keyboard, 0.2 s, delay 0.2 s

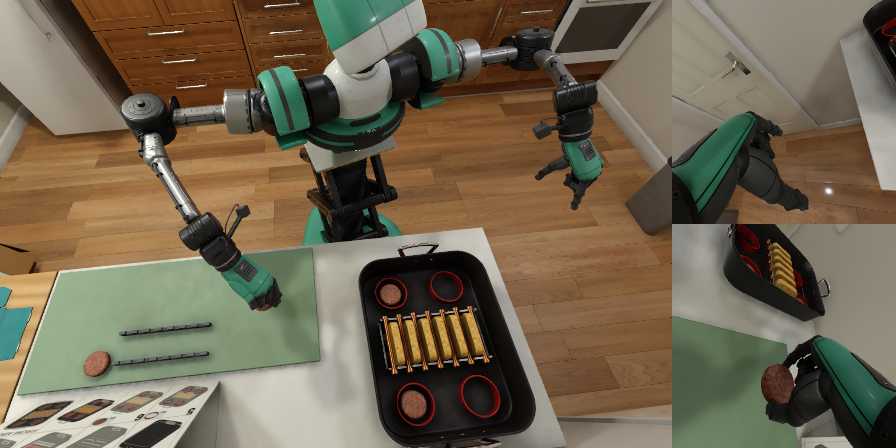R -191 731 238, -8 98 -19, 90 -1 -44, 35, tips 15 13 125, 15 81 126, 6 43 67, -10 41 61, -22 40 55. L 527 646 471, 0 100 0, -53 0 85, 63, tips 15 7 124, 15 -100 126, 6 -43 74, -10 -41 66, -21 -39 59. Base. Camera 846, -2 86 51, 100 2 0

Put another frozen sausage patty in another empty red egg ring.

R> d47 r1 w5 q6 x15 L> x1
